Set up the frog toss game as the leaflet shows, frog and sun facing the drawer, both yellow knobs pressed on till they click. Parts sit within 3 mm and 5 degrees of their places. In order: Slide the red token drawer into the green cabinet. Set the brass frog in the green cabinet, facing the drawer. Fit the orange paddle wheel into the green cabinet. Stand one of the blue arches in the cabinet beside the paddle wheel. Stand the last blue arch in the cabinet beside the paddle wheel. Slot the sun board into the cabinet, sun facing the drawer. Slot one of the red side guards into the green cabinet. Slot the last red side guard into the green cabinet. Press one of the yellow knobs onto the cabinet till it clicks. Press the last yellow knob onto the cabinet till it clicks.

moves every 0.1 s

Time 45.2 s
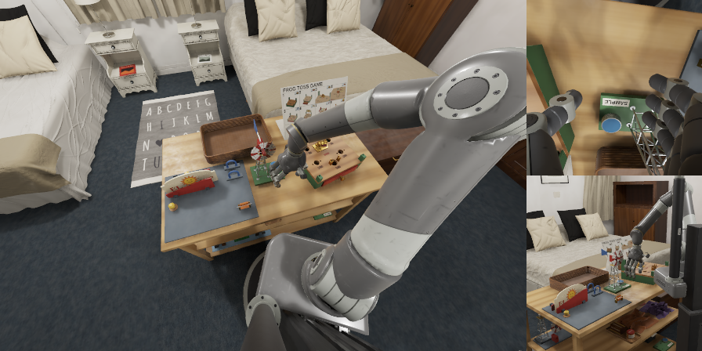C559 R525679352496600502405496468090t500443676i530555678m500556678r470555678e569539295

R447509471
R446509473499501500500
R446509473499502500500
R446510472499502500500
R449511474499501500500
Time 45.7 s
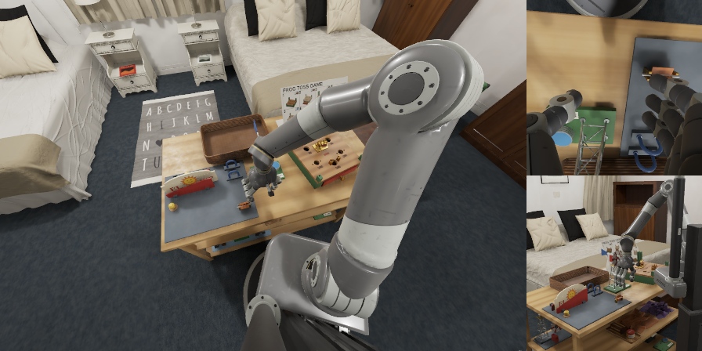C559 R495684337497600500404497471090t500443676i530555678m500556678r470555678e551539302

R454511477499501500500
R463511481
R475511488500500500500
R486508493
R495504497
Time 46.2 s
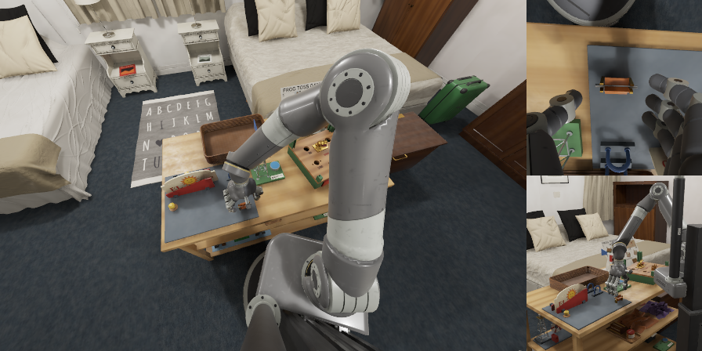C559 R477690328498600499404498472090t500443676i530555678m500556678r470555678e537543307

hold
hold
hold
R500506501
R501514501500501500500
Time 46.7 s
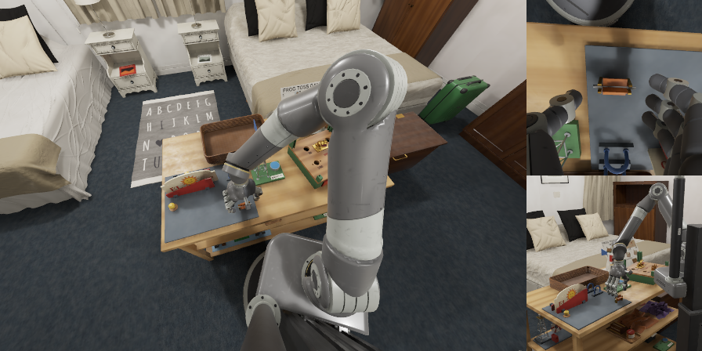C559 R477691328498600499404497472090t500443676i530555678m500556678r470555678e536544308

R501519500
R500519500
R500516500
R500513500
R500507500
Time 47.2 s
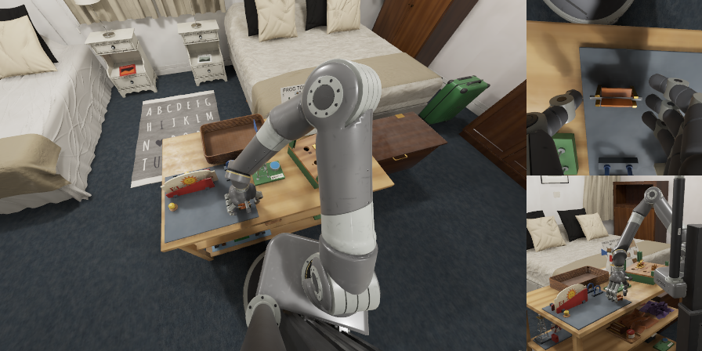C559 R477701328498600499404498473090t500443676i530555678m500556678r470555678e531549313

hold
hold
Rt500505500i500496500m500496500r500496500
Rt500512500i500488500m500488500r500488500
Rt500506500i500495500m500495500r500495500
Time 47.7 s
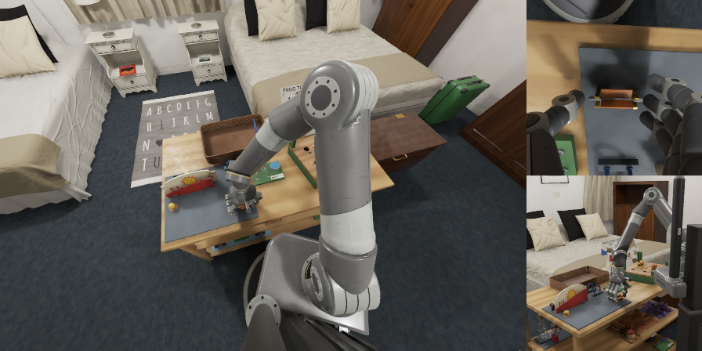C559 R477701328498600499404497473078t500449676i530549678m500549678r470549678e531549313

Rt500504500
Rt500506500i500498500m500498500r500498500
Rt500511499i500494500m500494500r500494500
hold
Rt500510499i500494499m500492499r500494499
Rt500509499i500495499m500489499r500495499
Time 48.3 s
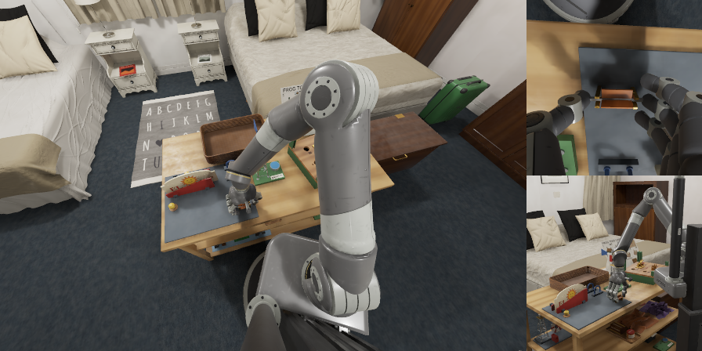C559 R477701328498600499404497473072t500455676i530543678m500550679r470543678e531549313

Rm500488499
Rt500507499m500490499r500498500
Rt500505499i500500501m500491499r500500501
Rt500503500i500502501m500492500r500501501
R500498500t500502500m500493500r500502501
R500490500t500501500i500502500r500502500
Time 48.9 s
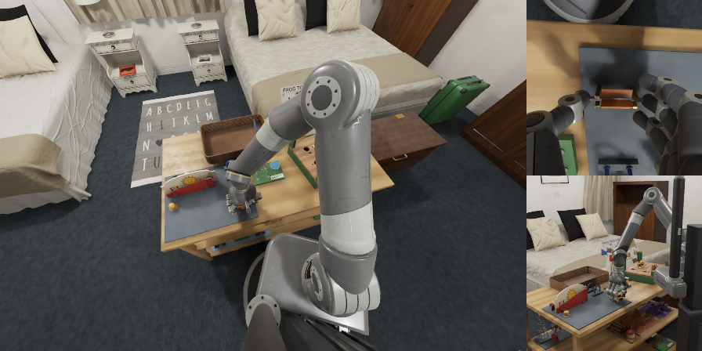C559 R477700328498600499404498473072t500454676i530541678m500550679r470541678e531549313

R503480501i500502500
R513471506500499500500m500494499
R525467512t500504500i500500499m500492499
R537470518499498500500t500508499i500498500m500491499r500498500e540485483
R545476521499498500500t500510499i500496500m500490499r500497500e541489484
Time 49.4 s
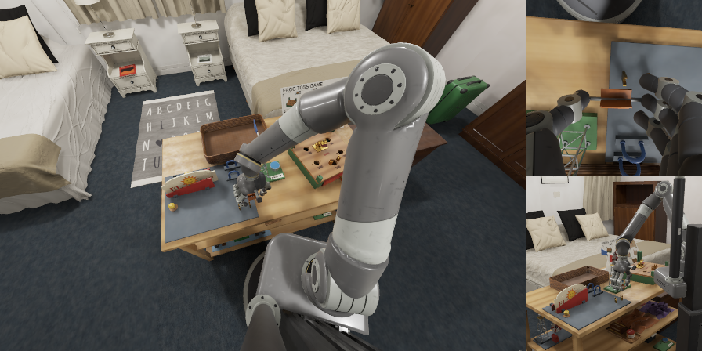C559 R490685334497600499404497471072t500454676i530542678m500549678r470542678e545541305

R548483524500498500500i500497500
R549487524500498500500t500508499m500491499
R550489524499498500500t500506499i500501500m500492499r500501500
R551490525500498500500t500504499i500502500m500493499
R551492525500498499500t500502500i500503500r500502500
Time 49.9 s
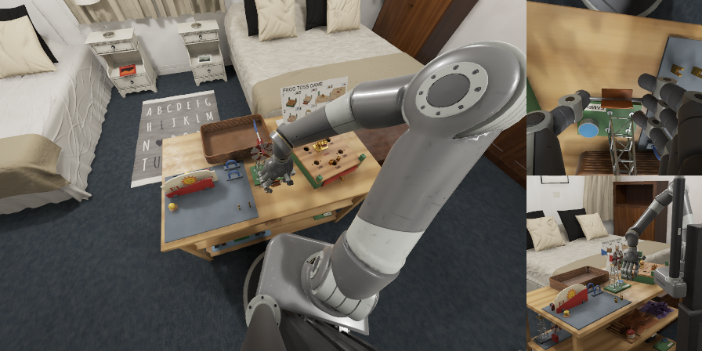C559 R517678347497600499406496467072t500455676i530540678m500550678r470540678e563538296

R550493524500498499500m500493500r500502500
R550495525500498499500t500502500i500502500m500494500
R550495525500498499500t500503500i500501500m500493500
R550496524500497500500t500506499i500499500m500492499r500499500
R550496524t500508499i500498500m500491499r500498500
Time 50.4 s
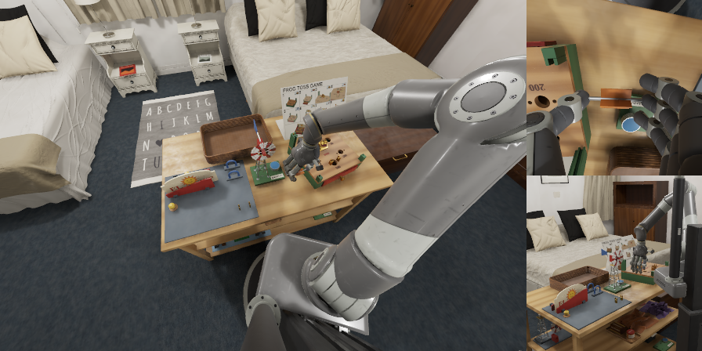C559 R546675361497600498407496462072t500454676i530542678m500549678r470541678e577541294

R551496525501498499500t500509499
R550497525501498499500t500508499
R550498524500498500500t500506499m500492499
R551498525500498499500t500504499i500501500m500493499r500501500
R551499525500498499500t500503500m500493500
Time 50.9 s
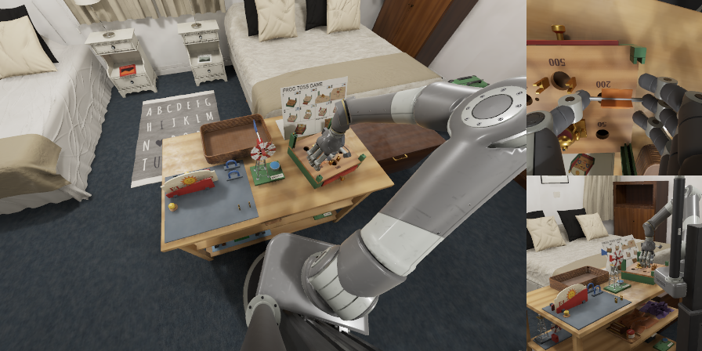C559 R574674374497600498409497458072t500454676i530541678m500549678r470540678e589548295

R548501524500498500500t500502500i500502500m500494500r500502500e522519507
R546504522501498500500t500502500e521520508
R540507520501498499500e516519509
R526510513t500505499i500499500m500492499r500499500e510515508
R513512507t500508499i500498500m500491499r500498500
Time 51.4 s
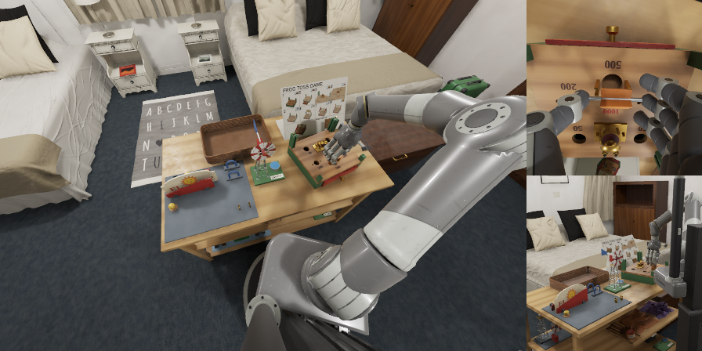C559 R594678384497600498410496456072t500454676i530542678m500549678r470541678e599558299

R505507503
hold
Rt500505499m500492499r500500499
Rt500504500i500501500m500493500r500501500
R499501500t500502500i500502500m500494500r500502500
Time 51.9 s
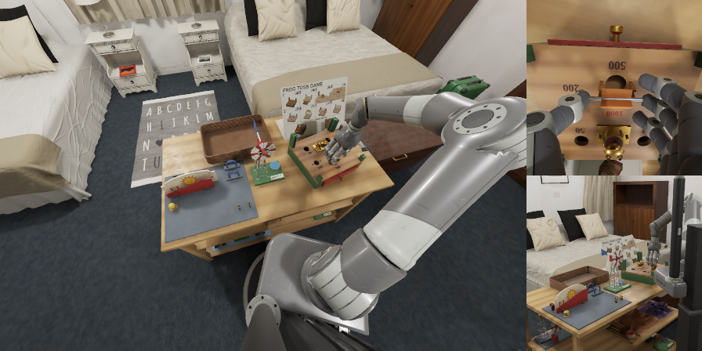C559 R595679385497600499410497456072t500454676i530541678m500549678r470540678e599559300

R499503499
R498506499501500499500r500502500
R499508499t500504499m500492499r500501500
R500508500t500507499i500499500m500491499r500499500
R500509500t500508499i500498500r500498500
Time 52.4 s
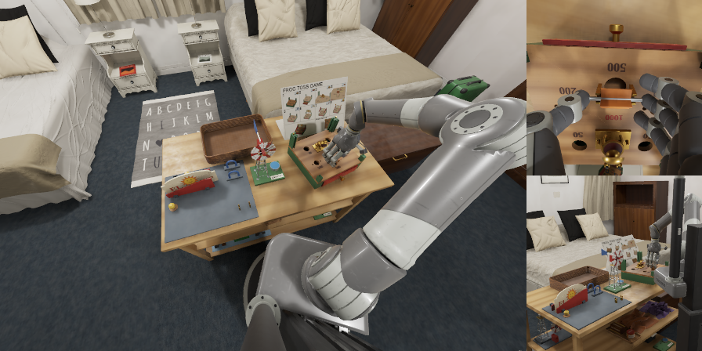C559 R595683384498600500410498456072t500454676i530542678m500549678r470542678e599560301

R500509500t500509499m500491499r500497500
R500505500t500508499m500492499r500498500
Rt500506499r500499500
Rt500504499i500501500m500493499r500501500
Rt500502500m500493500r500502500
Rm500495500
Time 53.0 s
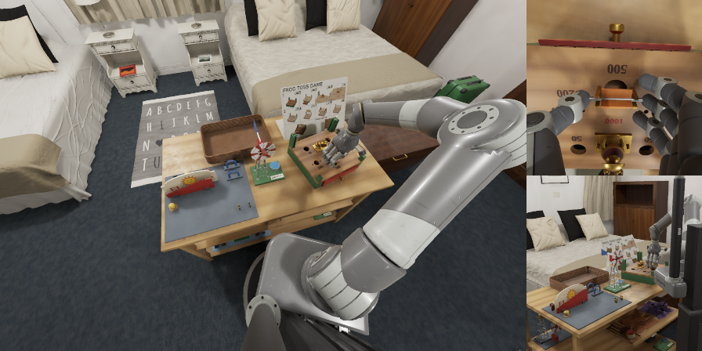C559 R595685384498600500410498456072t500454676i530541678m500550678r470541678e600561302

Rt500501500m500498500r500500501
Rt500500499m500501500r500499500
Rt500499500i500502500m500503500r500501500
Rt500497500i500503500m500504500r500503500
Rt500496500i500505500m500504500r500505500
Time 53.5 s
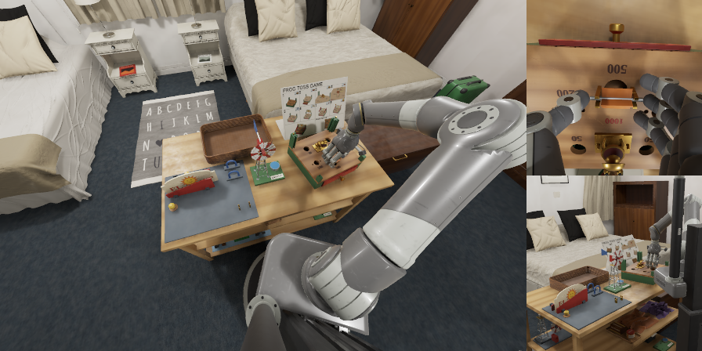C559 R595685384498600500410498456077t500452676i530543678m500553678r470542678e600561302

Rt500490500i500512500m500508500r500513500
Rm500505500
Rm500501500
Rt500497500m500497500
R500499500
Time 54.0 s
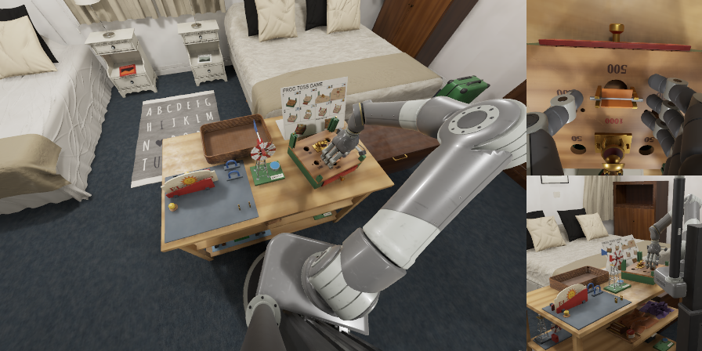C559 R595685384498600500410498456089t500444676i530554678m500556678r470554678e600561302

R499490500
R497478500t500504500i500495500m500497500r500496500
R487467501500502500500t500512500i500488500m500489500r500488500
R474461502500506500500i500488500m500489500r500488500
R460460504500509500500t500512500i500488500m500488500r500488500
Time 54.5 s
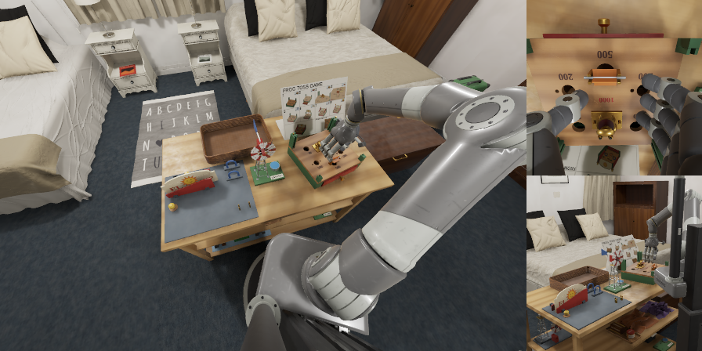C559 R586669385498600501408499461070t500453676i530544678m500546678r470544678e594554299

R452461505501510500500t500512500i500488500m500488500r500488500
R449464506501511501500t500512500i500488500m500488500r500488500
R447466506500512501500t500512500i500488500m500487500r500488500
R446468506500512501500t500512500i500488500m500487500r500488500
R445469506501512501500t500512500i500490500m500488500r500490500e476490501
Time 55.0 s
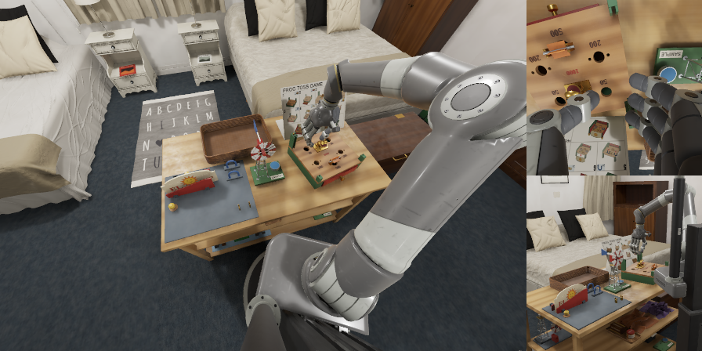C559 R557649389498600503402498483036t500469676i530526678m500528679r470527678e579544297

R445469505501512501500t500504499i500499500m500498499r500498500
R445470504501513501500t500503500i500498500m500496499r500497500
R444470504501514501500t500502499
R444470501501515502500t500506498i500496499m500495499r500496499
R445469499502517502500t500501500i500499500m500501500r500499500
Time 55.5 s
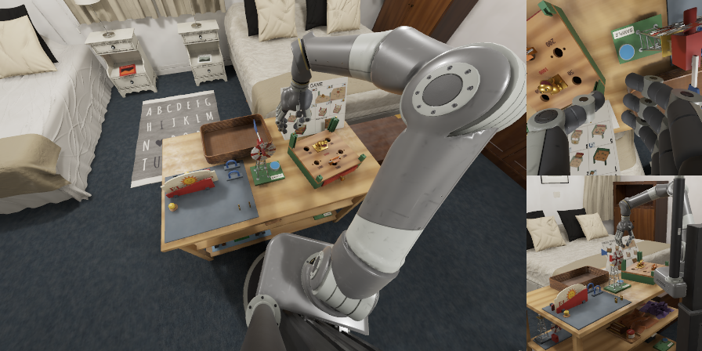C559 R526632390497600506401497510023t500475675i530523678m500522677r470522678e564539298

R446470496502519502500t500504499i500498500m500499500r500498499
R445469491501522502500t500500501r500499500
R446472486501525503500t500501500i500499500
R448483482502527504500t500500501
R449497479502529504500t500502500i500499500r500499500
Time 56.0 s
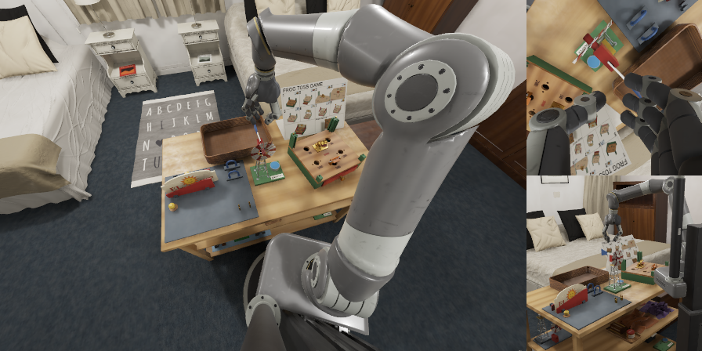C559 R496619384496599510416491554022t500476675i530522678m500522678r470521678e550534294

R451517479502529504500t500499500i500501500m500501500r500501500e484498497
R454534482502527504500t500500501i500500501m500500501r500501500
R460546485502523504500t500499500
R465551487502520504500
R469555488501518504500m500499500
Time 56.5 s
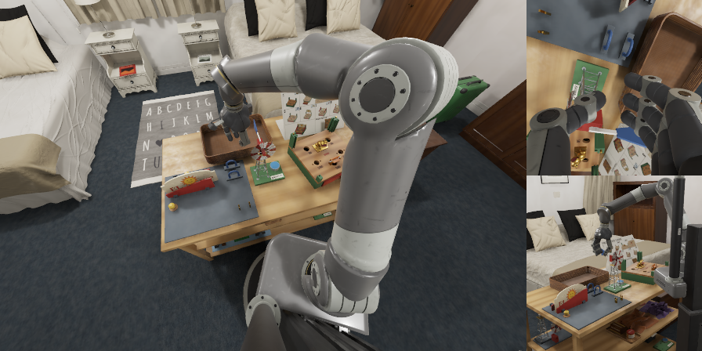C559 R473641375496599515450485585023t500476676i530522679m500522678r470522678e540536297

R472556490501516504500i500500499
R476558491502514504500
R480559492502511503500
R485557494501508502500
R490551497501506502500
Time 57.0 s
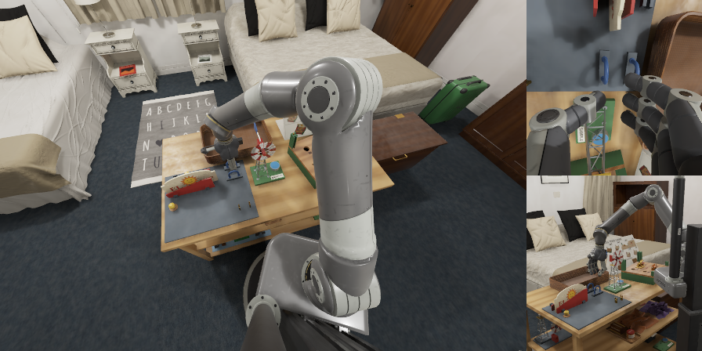C559 R461672371496598518471482594022t500476675i530522678m500522678r470522678e528545308

R496539499
R500525499500501501500
R501513500e500506507
Re502503504
R501500500
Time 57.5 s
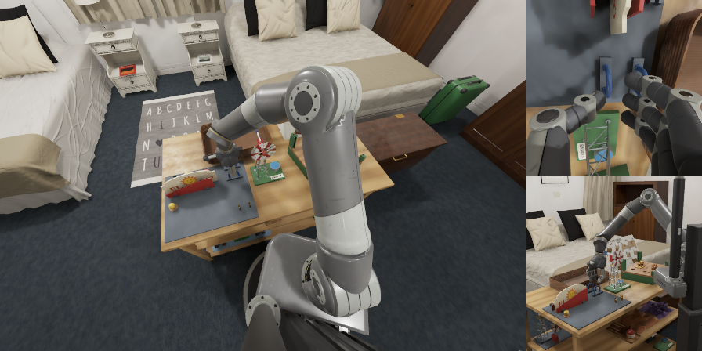C559 R460682371495598518473481594022t500476675i530522678m500522678r470522678e525551313

hold
hold
hold
R501511500
R501521500501500500500
R500523500
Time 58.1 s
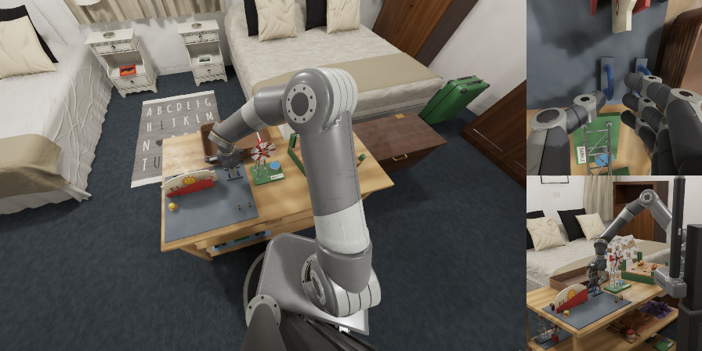C559 R460687371495598518473481594022t500476675i530522678m500522678r470522678e523552314

R500519500
R501511500
hold
hold
Rt500503500i500497500m500495499r500496500
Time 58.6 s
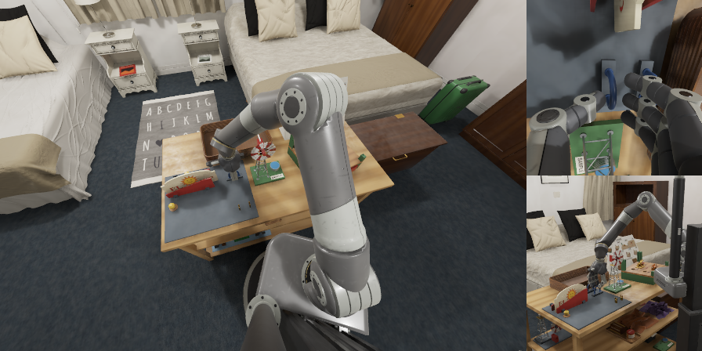C559 R461692371495598519473480594022t500476675i530522678m500522678r470522678e521555316

Rt500504500i500496500m500494499
Rr500496500
Rt500504500i500496500m500496500r500496500
Rt500504500i500496500m500496500r500496500
Rt500504500i500496500r500496500
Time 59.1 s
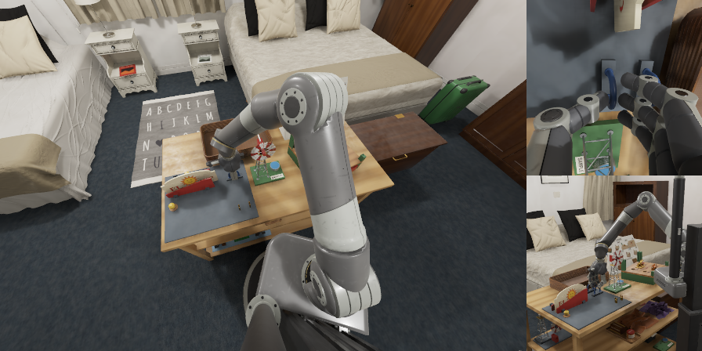C559 R461692371495598519473480594011t500481675i530517678m500515678r470516678e521555316

Rt500504500i500496500m500496500r500496500
Rt500504500i500496500m500496500r500496500
Rt500499500i500496500m500501500r500496500
Ri500496500r500495500
Ri500496500r500495500
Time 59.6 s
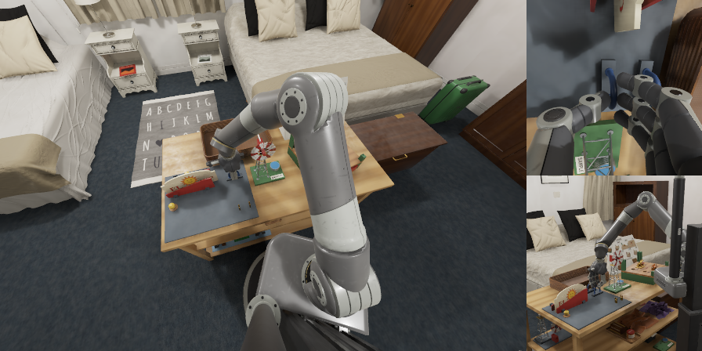C559 R461692371495598519473480594009t500482676i530511678m500514678r470511678e521555316

Rt500501500i500499500m500499500r500499500
Rt500503499m500498500
Rt500504499
Rm500498499
hold
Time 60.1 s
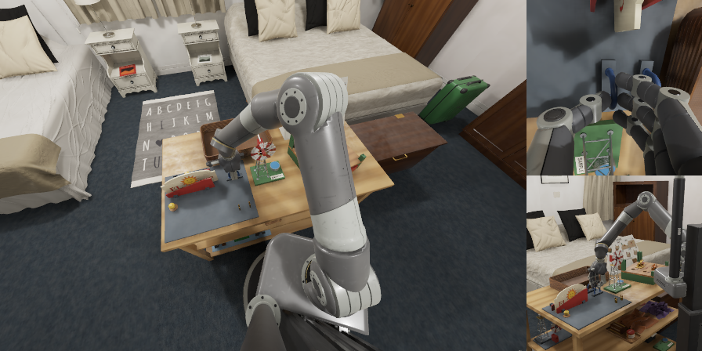C559 R461692371495598519473480594007t500484675i530510678m500514678r470509678e521555316

Rm500497499
hold
Rr500499500
R500498500
R500490500
R500479500
R501466499
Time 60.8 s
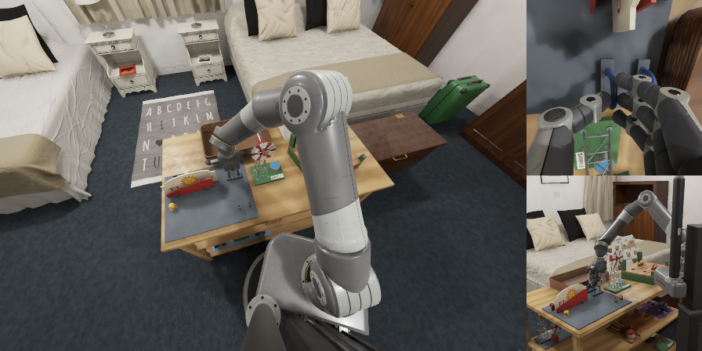C559 R461687371495598519473480594007t500484675i530510678m500514678r470509678e523552314

R502456499
R504449500
R505446500
R507446500e518481479
R509447500499499500500
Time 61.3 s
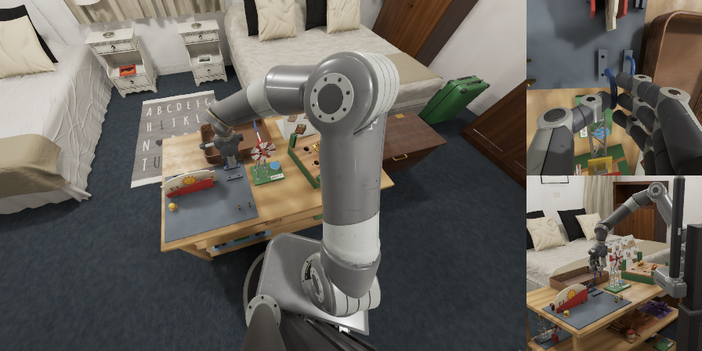C559 R463660370494598519473480594007t500484675i530510678m500514678r470508678e531541303

R513447501
R514447500499499500500
R516448500500499500500
R519450500500499500500
R522450501499498500500
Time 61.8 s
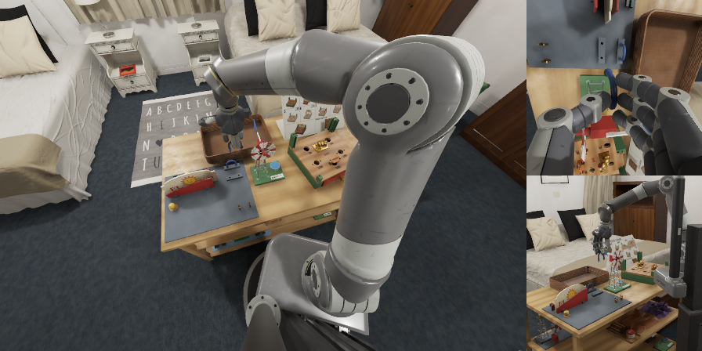C559 R471631370493598519471480593007t500484675i530510678m500514678r470508678e539532288

R526452501
R532458502499499500500
R539463503500498500500
R546474505500498500500
R550484506499498500500
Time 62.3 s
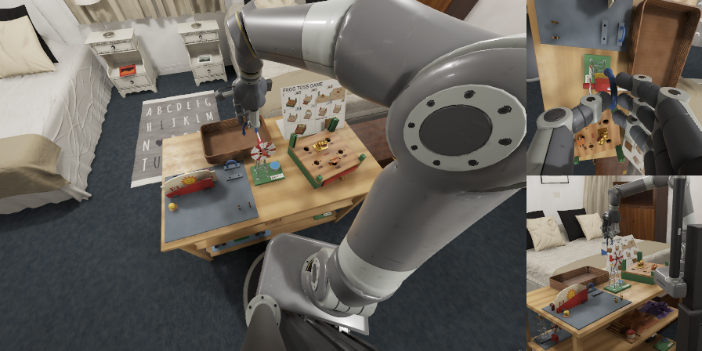C559 R490610372492598519468480592007t500484675i530510678m500514678r470508678e543526274

R553495508
R554504508499499500500
R553511507500499500500
R551516508500499499500
R550520508500499499500
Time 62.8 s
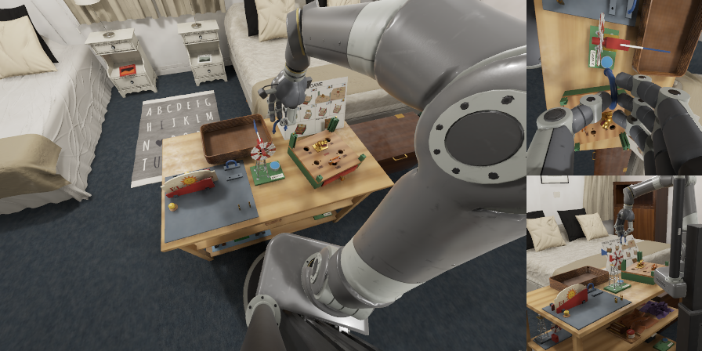C559 R519612376491598518465480592007t500484675i530510678m500514678r470508678e547525269

R549523508500499500500
R548524508500499500500
R548524508500499500500
R547524510500499500500
R546525510500499500500e522507515
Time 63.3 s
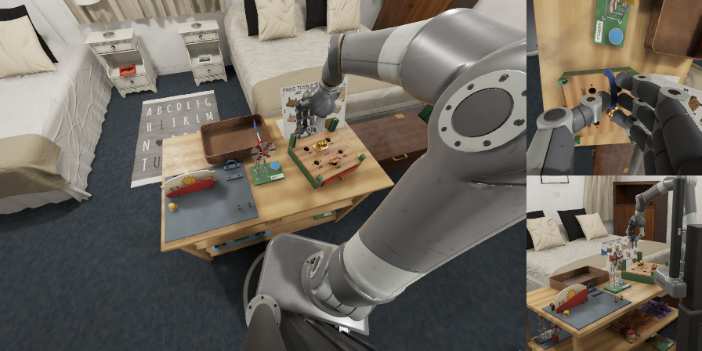C559 R546626380490598517463480591007t500484675i530510678m500514678r470508678e555527275

R546526510500499500500
R546526511501499500500
R545526512501498500500
R544527513
R544528515500499499500
